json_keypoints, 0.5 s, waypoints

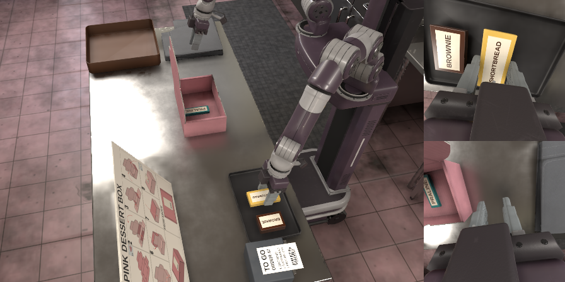R 548 -239 161, 28 5 -96, -1 -100 -6, 30. L 458 452 49, 18 0 -98, -1 -100 -1, 49. Base. Camera 790 1062 1086, -16 -63 -76, -97 23 1
{"right": {"points": [515.2, -245.2, 276.0, 548.7, -214.0, 162.3, 548.3, -264.0, 159.5]}, "left": {"points": [436.6, 451.3, 167.2, 457.6, 417.1, 48.9, 458.4, 486.4, 49.3]}, "base": [0.0, 0.0, 0.000]}

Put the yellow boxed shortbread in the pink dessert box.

{"right": {"points": [513.6, -245.7, 276.4, 547.4, -215.1, 162.7, 546.9, -265.0, 160.1]}, "left": {"points": [457.1, 359.7, 236.7, 477.7, 326.8, 118.4, 477.9, 392.9, 118.5]}, "base": [0.2, -0.6, 0.000]}
